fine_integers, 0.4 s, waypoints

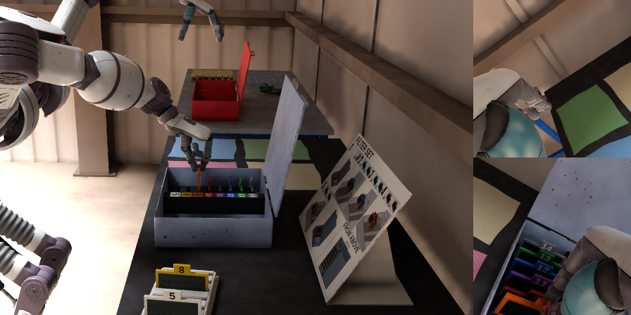R 699 -250 972, 7 2 -100, 98 -16 7, 0, tips 21 47 153, 25 67 155, 9 56 79. L 686 307 1282, 0 0 -100, -100 0 0, 119, tips 21 13 152, 30 -130 154, 6 -130 154. Base. Camera 745 -1747 1535, 4 94 -34, 100 -3 3
69926,-24974,97176,23673,20065,1036,0,2126,4749,15329,2461,6749,15511,873,5630,7855,68611,30672,128155,22222,-22207,11,11900,2140,1350,15195,2995,-12957,15361,580,-13008,15449,0,0,0

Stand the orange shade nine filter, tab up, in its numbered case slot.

69950,-24926,96536,23715,20100,926,0,2486,6557,14724,2777,4931,14785,876,5582,7886,68607,30665,128166,22218,-22206,22,11900,2140,1350,15194,2995,-12957,15361,580,-13008,15449,-12,-3,2
